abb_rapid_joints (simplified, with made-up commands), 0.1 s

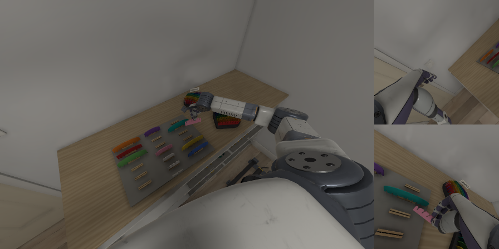R joints 44 55 -59 99 39 -64 50, 577 -312 104, -8 -2 -100, 99 -11 -8, 0, tips 16 41 124, 21 54 123, 4 53 124, -10 41 67, -21 38 63. L joints -51 79 97 111 93 -99 10, 357 513 489, 0 0 -100, -100 0 0, 96, tips 15 12 123, 21 -106 124, 4 -106 125, -13 -107 122, -28 -104 102. Torso joints 830. Base. Head -26 50. Camera 119 -34 687, 57 -28 -77, -44 -90 0
T_ROB_R: MoveAbsJ [44.4,54.9,-58.8,98.9,39.0,-64.3,50.2], v10, fine, tool0;
T_ROB_R: g_MoveTo 0.0;
T_ROB_R: Set_thumb [16.0,40.9,123.8];
T_ROB_R: Set_index [21.5,53.6,123.1];
T_ROB_R: Set_middle [4.2,52.6,124.0];
T_ROB_R: Set_ring [-10.1,41.0,67.1];
T_ROB_R: Set_little [-20.9,37.9,62.5];
T_ROB_L: MoveAbsJ [-50.7,78.9,97.4,110.7,93.1,-99.1,9.9], v10, fine, tool0;
T_ROB_L: g_MoveTo 96.0;
T_ROB_L: Set_thumb [15.0,12.0,123.1];
T_ROB_L: Set_index [21.1,-105.7,124.2];
T_ROB_L: Set_middle [4.0,-106.2,125.3];
T_ROB_L: Set_ring [-12.6,-106.9,121.5];
T_ROB_L: Set_little [-28.2,-104.4,102.2];
Set_torso [830.0];
Set_base [0.0,0.0,0.0];
Set_head [-26.4,50.4];

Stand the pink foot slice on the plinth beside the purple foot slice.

T_ROB_R: MoveAbsJ [44.5,58.6,-56.6,93.5,44.3,-61.3,45.3], v400, fine, tool0;
T_ROB_R: Set_thumb [17.1,51.6,119.8];
T_ROB_R: Set_index [20.8,46.9,120.3];
T_ROB_R: Set_middle [4.6,48.2,122.1];
T_ROB_R: Set_ring [-10.7,40.3,66.7];
T_ROB_R: Set_little [-21.3,37.7,62.8];
Set_head [-26.3,50.3];
